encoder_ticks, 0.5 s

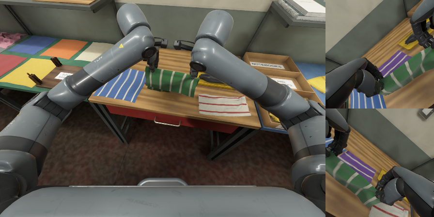R joints 48 49 -38 126 46 -108 76, 533 -130 959, -11 3 -99, 97 -23 -11, 0, tips 17 43 122, 24 57 124, 6 54 123, -14 42 56. L joints 55 37 -41 111 47 -97 50, 577 44 959, -11 3 -99, -96 24 11, 0, tips 18 -43 121, 25 -59 125, 6 -55 124, -14 -43 57. Torso joints 561. Base. Head 0 55. Camera 118 0 1305, 58 0 -82, 0 -100 0
2599,2609,1616,3478,2573,820,2913,0,17,43,122,24,57,124,6,54,123,-14,42,56,2678,2472,1582,3315,2581,950,2620,0,18,-43,121,25,-59,125,6,-55,124,-14,-43,57,561,0,0,2048,2047,2673

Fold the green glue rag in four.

2599,2610,1617,3481,2574,817,2914,0,19,56,116,23,48,121,6,49,121,-13,42,57,2677,2473,1584,3318,2582,948,2621,0,19,-56,116,24,-49,121,6,-49,120,-13,-43,57,561,-12,0,2044,2048,2673
